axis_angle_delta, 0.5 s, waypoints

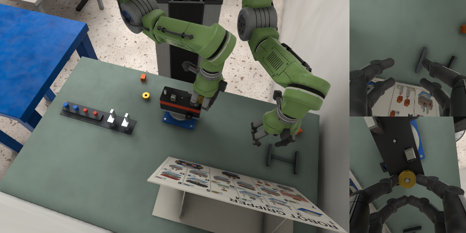R 342 70 929, 0 0 -100, -85 53 0, 22, tips 19 -19 147, 18 19 146, -18 6 142, -18 -6 142. L 456 264 910, 0 0 -100, 0 100 0, 42, tips 18 29 146, 18 -29 147, -18 -29 146, -18 29 146. Base. Camera 770 -7 1603, -48 -2 -88, -4 100 -1

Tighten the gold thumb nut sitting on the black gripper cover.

right position: 0.7 -1.8 0.1; rotation: 0.00 0.00 -1.00 66.5; gripper: 0.8; thumb: 0.0 1.1 -0.4; index: 0.0 -1.3 -0.5; middle: 0.0 -0.3 -0.2; ring: 0.0 0.3 -0.1
left position: 0.0 0.0 0.0; rotation: 0.44 -0.90 0.01 0.1; gripper: 4.2; thumb: 0.0 0.0 0.0; index: 0.0 0.0 -0.1; middle: 0.0 0.0 0.0; ring: 0.0 0.0 0.0
base: 0.0 0.0 0.0
